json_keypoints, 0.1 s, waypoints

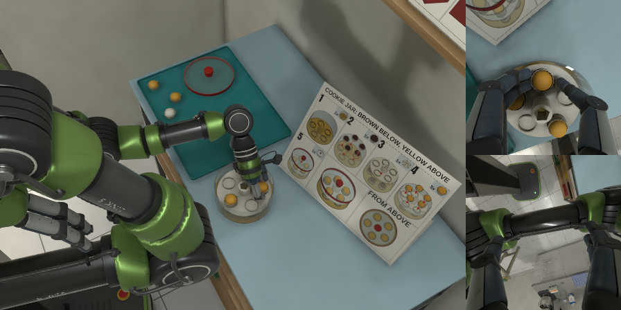R 276 -197 1496, 0 0 -100, 100 0 0, 126, tips 0 -75 146, 12 74 147, -12 74 147. L 666 163 881, 28 -4 -96, -16 -99 0, 38, tips 0 28 146, 12 -27 147, -12 -26 147. Base. Camera 501 -460 2037, 8 54 -84, 99 -17 -2
{"right": {"points": [276.4, -197.3, 1616.1, 202.9, -197.3, 1496.4, 349.0, -197.4, 1495.8], "thumb": [0.0, -74.8, 145.6], "index": [11.5, 73.6, 146.7], "middle": [-11.5, 73.6, 146.7]}, "left": {"points": [633.0, 168.1, 995.8, 661.8, 134.5, 880.6, 670.9, 191.6, 880.7], "thumb": [0.0, 28.4, 145.8], "index": [11.5, -26.8, 146.8], "middle": [-11.5, -26.3, 146.8]}, "base": [0.0, 0.0, 0.000]}

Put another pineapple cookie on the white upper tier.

{"right": {"points": [276.4, -197.4, 1616.1, 203.1, -197.4, 1496.2, 349.2, -197.4, 1495.9]}, "left": {"points": [633.0, 168.3, 1003.1, 661.5, 132.8, 887.9, 671.2, 193.5, 887.9], "thumb": [0.0, 28.8, 145.8], "index": [11.5, -30.1, 146.8], "middle": [-11.5, -27.0, 146.8]}, "base": [-0.2, -0.5, 0.000]}
